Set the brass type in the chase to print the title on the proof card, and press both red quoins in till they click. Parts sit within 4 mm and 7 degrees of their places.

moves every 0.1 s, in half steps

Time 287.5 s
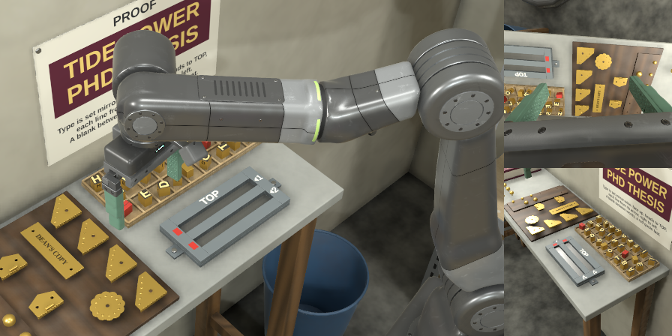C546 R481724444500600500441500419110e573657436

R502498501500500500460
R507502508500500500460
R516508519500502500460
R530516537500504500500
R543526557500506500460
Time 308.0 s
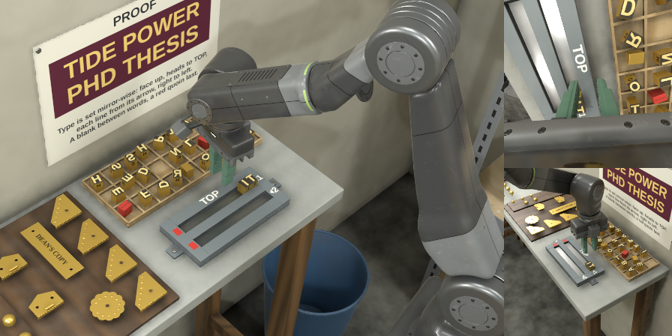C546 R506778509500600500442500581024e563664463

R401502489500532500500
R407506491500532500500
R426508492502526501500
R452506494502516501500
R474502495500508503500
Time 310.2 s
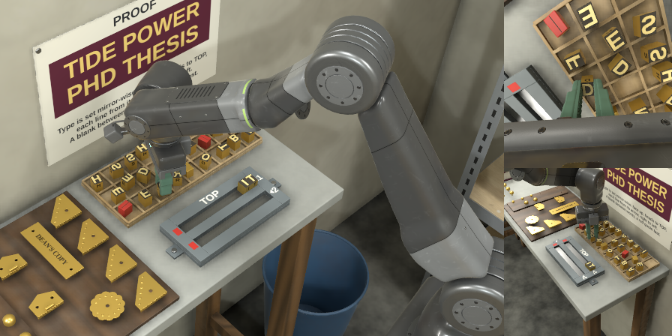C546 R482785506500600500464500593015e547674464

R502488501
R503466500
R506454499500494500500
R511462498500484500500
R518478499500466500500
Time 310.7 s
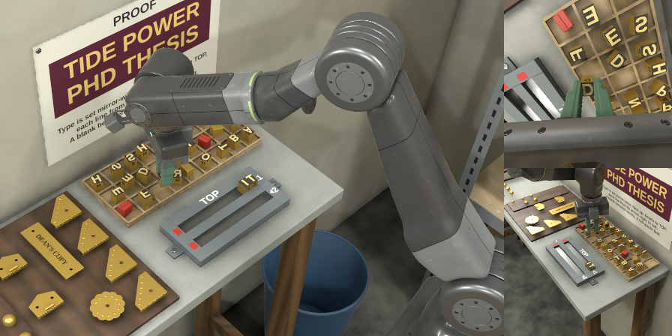C546 R483778506500600500459500591015e550672463

R530484497500448500500
R540488497500432500500
R545494496498422499500
R548498496498416499500
R548498496500414500500
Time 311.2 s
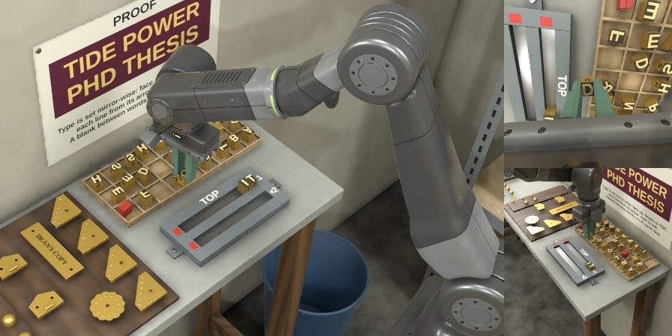C546 R493776506500600500413500550015e557667462

R548498496500414500500
R546498495500414500500
R546498495500414500500
R548498496500414500500
R545502496498418499500
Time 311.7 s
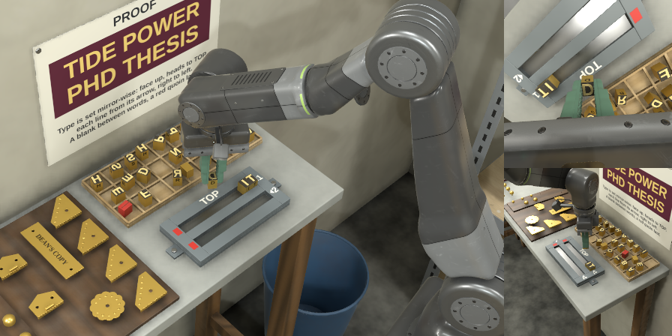C546 R505776505500600500404500473015e565662460

R542506497498424499500
R534508498500438500500
R524508498502458501500
R515506496500476500500
R507502498500490500500
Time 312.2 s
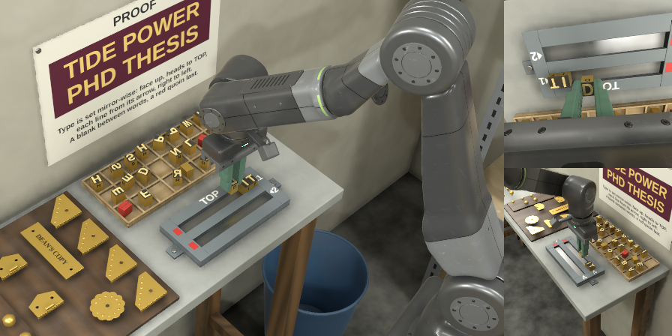C546 R513778504500600500428500431015e569661460

hold
hold
R501512498
R501526498
R500528500500498500500
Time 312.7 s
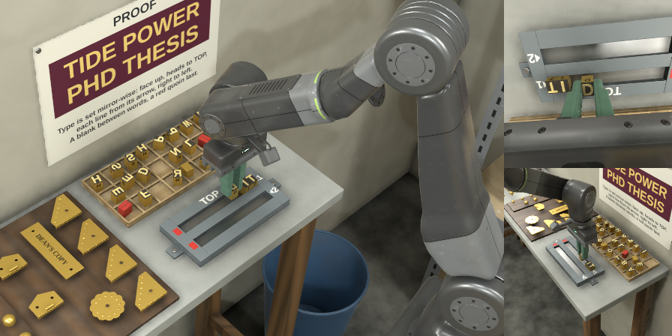C546 R513782504500600500428500430015e567661460

R500522500
R503514500
R503510500
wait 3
R501498498500500500513
hold
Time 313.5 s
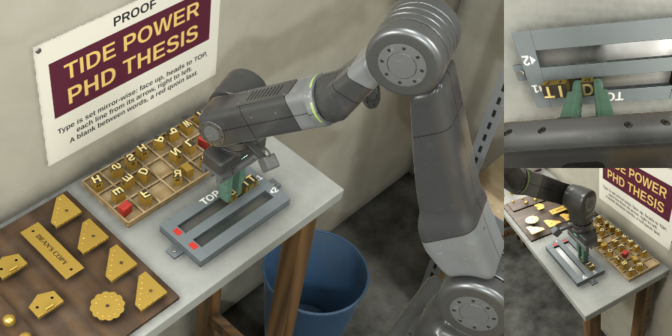C546 R513785504500600500429500430015e565663461

hold
hold
hold
hold
R503490500
R503474500
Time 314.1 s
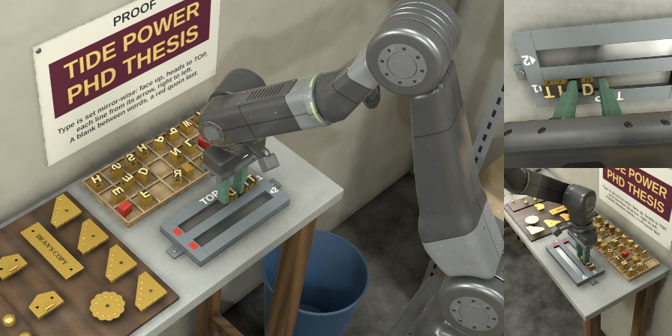C546 R513784504500600500429500430028e565663461

R494468498
R480476497500502500500
R458486496
R435488494500502500500
R413490493
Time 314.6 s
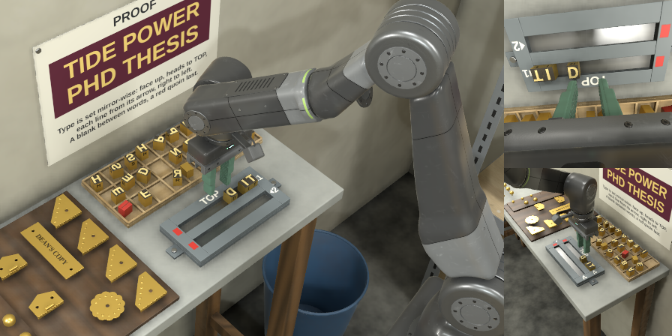C546 R504779503500600500428500430028e563663460

R400496490500502500500
R393500490500504500500
R393498490
R398500489500504503500
R407506491
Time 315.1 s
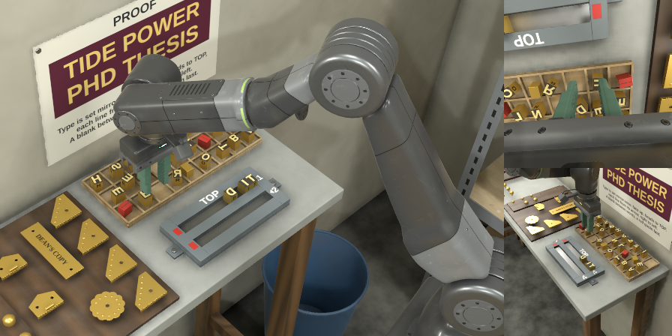C546 R476778501500600500426500433028e546674461

R425508494
R448506496500502500500
R472502497
R491500498
hold
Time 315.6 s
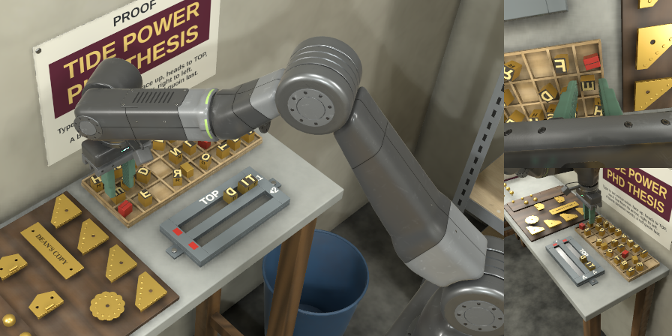C546 R463780500501600500425500434028e538681461

hold
hold
R501512498
R501522498
R503524500
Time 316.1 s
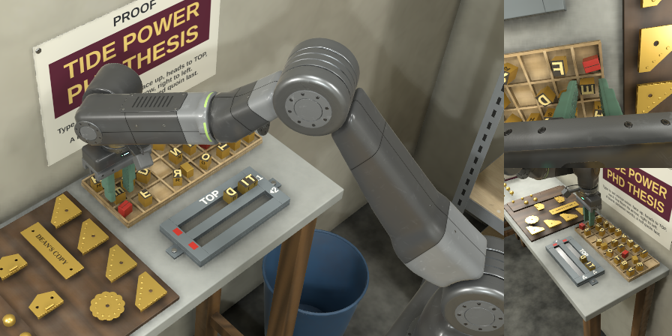C546 R463783500500600500425500434028e537682461

R503516500
R503508500
hold
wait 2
R502498501500502500472
hold
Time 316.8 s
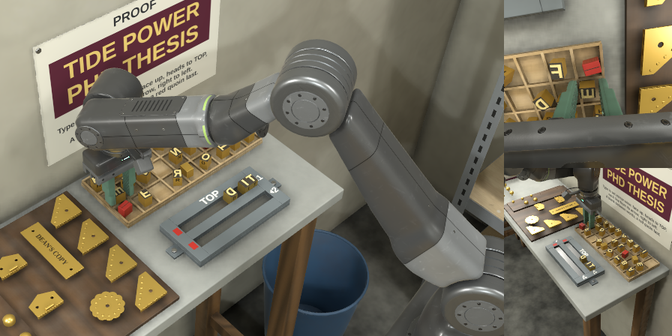C546 R463785500500600500425500434028e536683462

hold
hold
hold
hold
R503486500
R503466500
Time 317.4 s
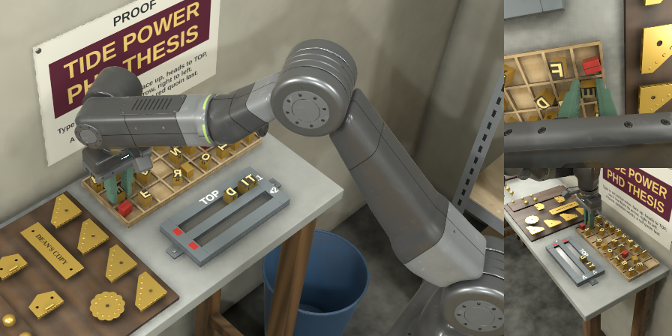C546 R463784500501600500425500434020e536683461

R508456499499504502500
R517464500499514502500
R533476499500530500500
R550482500500548500500
R567488500500562500500
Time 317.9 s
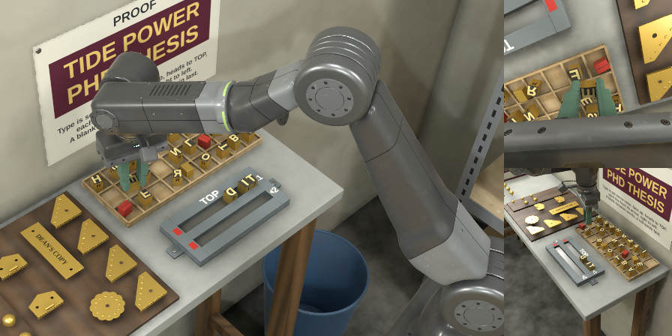C546 R471776500500600500410500457020e543676460

R577494500500572500500
R583498499501576498500
R584498501501578498500
R583498499500578500500
R583498499500578500500
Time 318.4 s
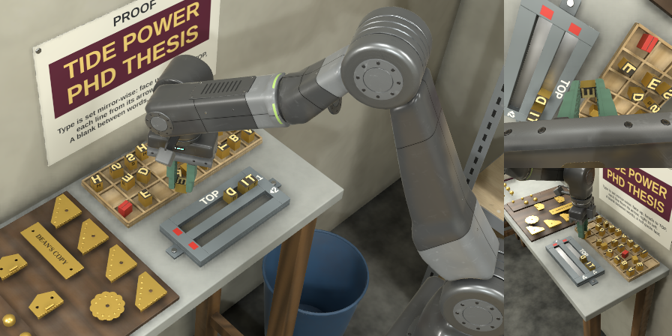C546 R493776499500600500403500526020e557666459

R579500501500576500500
R573504499500570500500
R558508499500556500500
R540510500500538500500
R523506500500522500500
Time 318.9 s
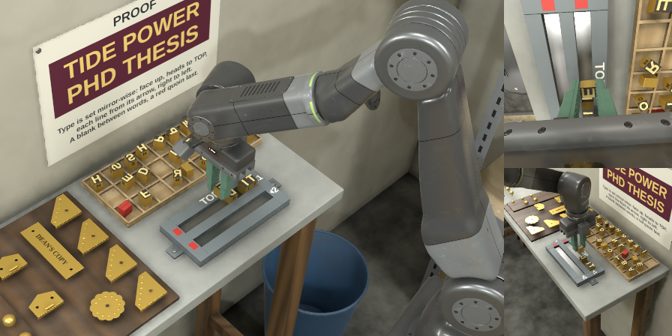C546 R508778500500600500429500570020e567661458

hold
R503498500
hold
hold
R503512500
R503526500
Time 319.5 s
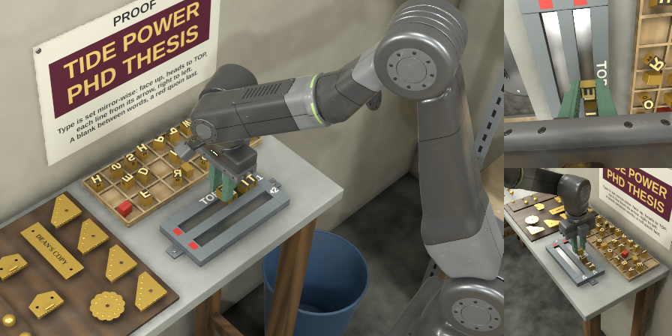C546 R509780500500600500430500571020e567661458

R503530500
R503524500
R506514502
R508506506500500500500
R511500508
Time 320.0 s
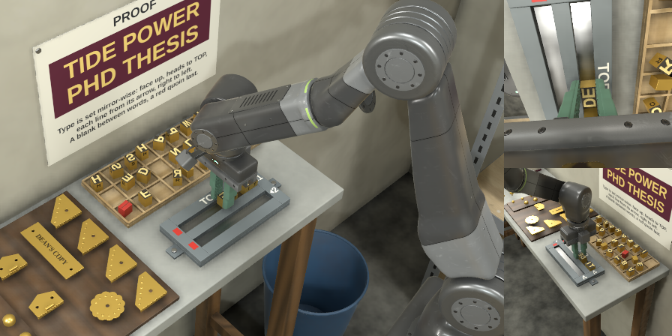C546 R510785501500600500430500571020e564663460

R514498511
R516498512
R515498514
R512498511
R510500507
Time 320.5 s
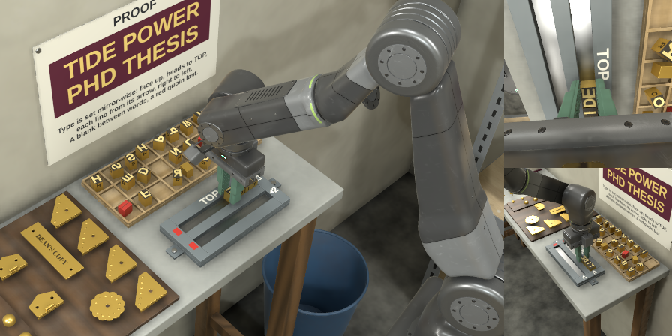C546 R513785504500600500430500571020e565663461

hold
hold
R503498500500500500510
R503498500500500500508
hold
hold
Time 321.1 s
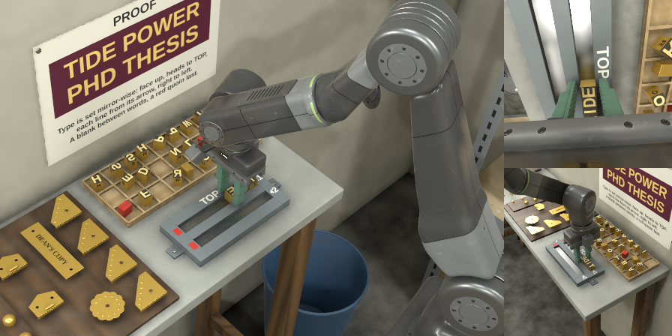C546 R513785504500600500430500571029e565663461

R503496500
R503484500
R500470500
R491470506
R476480515500502500500
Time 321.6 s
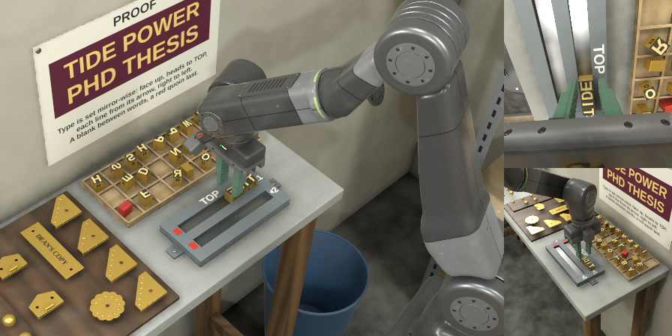C546 R512780505500600500430500571028e567662460

R455488531
R438490543500504500500
R429498549500506500500
R431504546
R448508536502504501500
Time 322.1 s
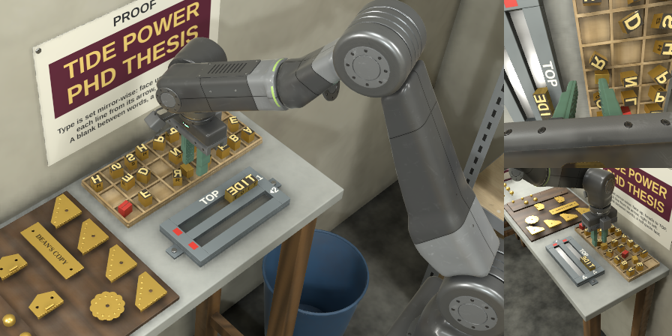C546 R495780516500600500433500574028e556669467

R469504522
R488500509
R496500502500500500500
hold
hold
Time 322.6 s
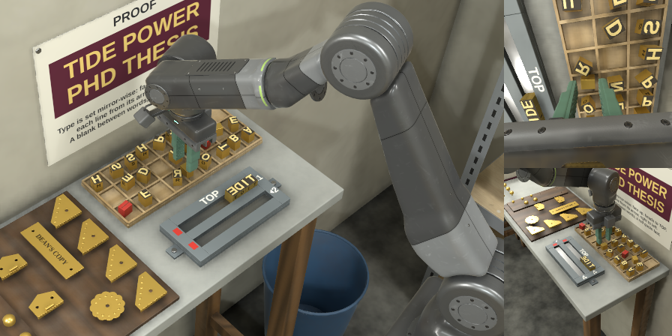C546 R492780518500600500433500575028e553672469

R501510498500508500500
R500522500500514500500
R500524500500510500500
R503518500
R503508500
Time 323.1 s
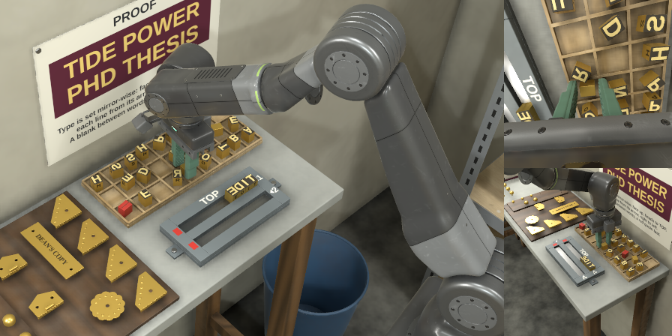C546 R491785518500600500438500579028e551674470

hold
hold
hold
R501498498500500500472
hold
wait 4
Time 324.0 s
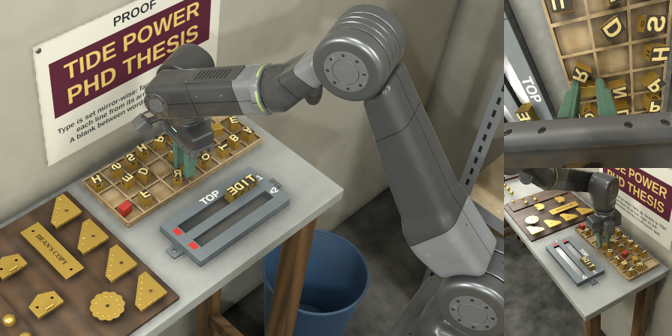C546 R491785518500600500438500579020e550674470

R503486500
R503466500
R506456495
R515464486500498500500
R530476470500494500500
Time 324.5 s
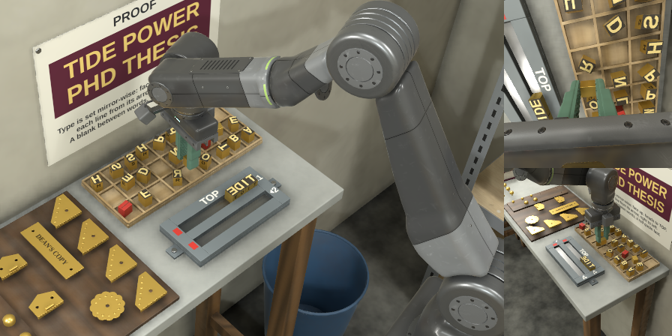C546 R493778516500600500438500578020e554671468

R550484453500490500500
R561492441500490500500
R565502439500490500500
R555508449500490500500
R539508464500492500500
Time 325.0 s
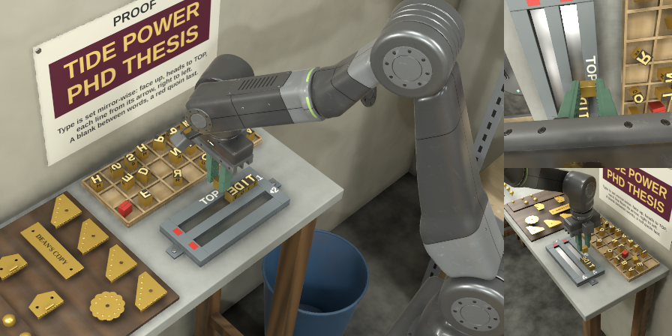C546 R508778503500600500431500572020e566662460

R521506478
R510502490
hold
hold
hold
R503514500
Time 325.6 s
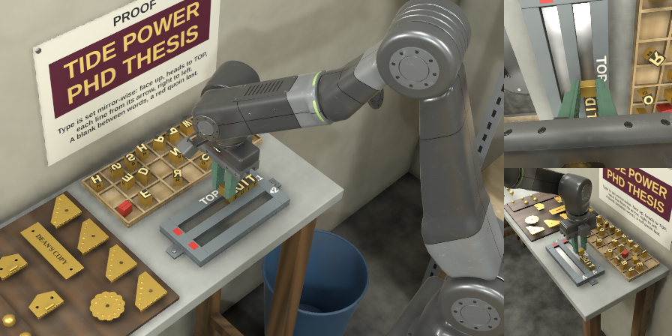C546 R510779501500600500430500571020e568661458

R501528498
R500530500
R502522501
R506514502
R508506503
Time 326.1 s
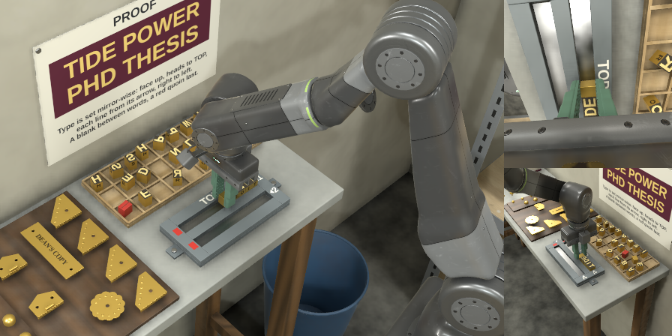C546 R510785501500600500430500571020e564663460

R505502504
hold
hold
hold
R503498500500500500500
hold
hold
hold
R503498500
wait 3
R503498500500500500510
hold
hold
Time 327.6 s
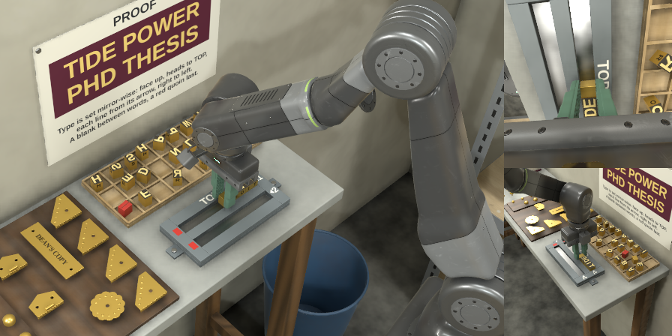C546 R510785501500600500430500572020e564663460

hold
hold
hold
R501496498
R503482500
R502468504500498500500
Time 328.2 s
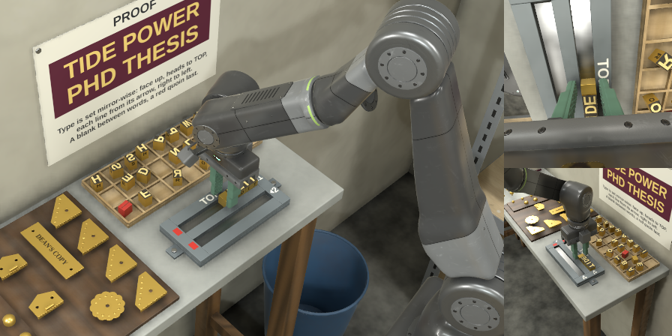C546 R510783501500600500430500571030e565663460

R493470512503494500500
R482482524506488499500
R466488539510478500500
R451488556513470502500
R439492569518464503500
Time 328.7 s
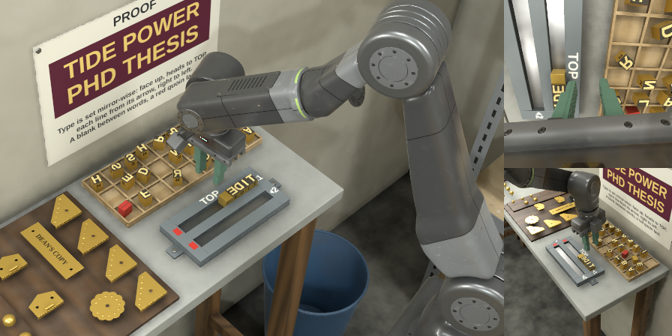C546 R501778511499600508418494557030e562664461

R434496575519462504500
R431498576518460506500
R431498576518460509500
R436502569517464508500
R443502560514468508500
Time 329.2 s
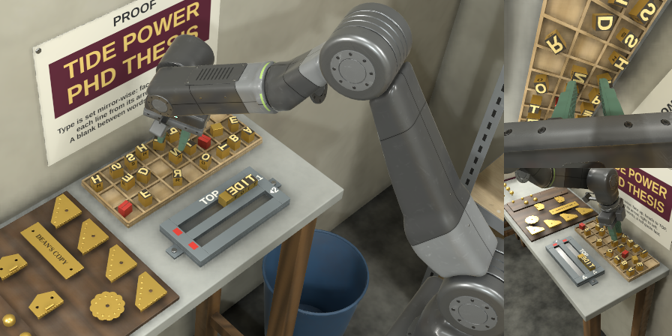C546 R483779531489597521404484524030e552672469

R459500545510476507500
R475498526506486505500
R489498512505494504500
hold
hold
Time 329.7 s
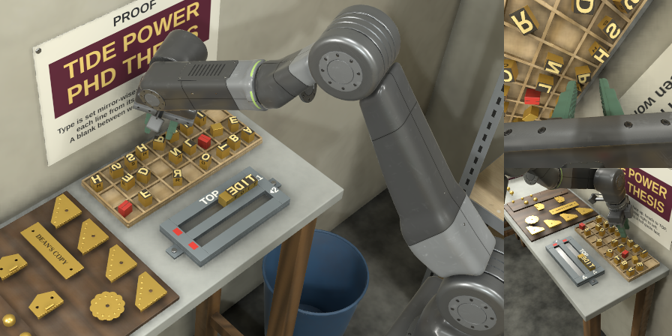C546 R478779536483596524403480514030e549675472

R504500498
R502512497
R501526498
R501528498
R503520500
